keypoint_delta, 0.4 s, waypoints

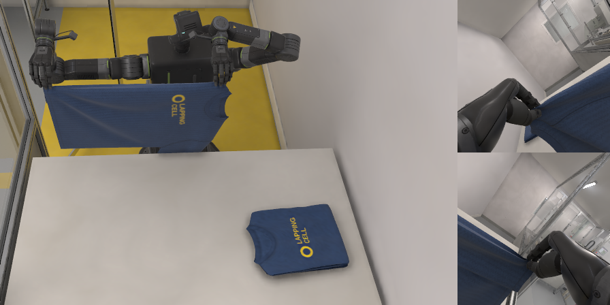R -560 1247 1346, 5 84 -54, 9 -54 -83, 1, tips 15 37 125, 22 52 126, 6 53 127, -13 47 122, -27 49 109. L 53 1246 1411, 6 84 -54, -8 55 83, 1, tips 16 -36 125, 21 -51 126, 4 -53 126, -13 -47 122, -28 -49 109. Base. Camera 2465, 6 76 65, 100 -8 0

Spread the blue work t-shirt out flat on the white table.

R505528444500501503500507510t504535482i497477489m499488493r500500500l500500500 L507528445499500502499506509t504463482i497521491m501511494r500500500l500500500 B500500500
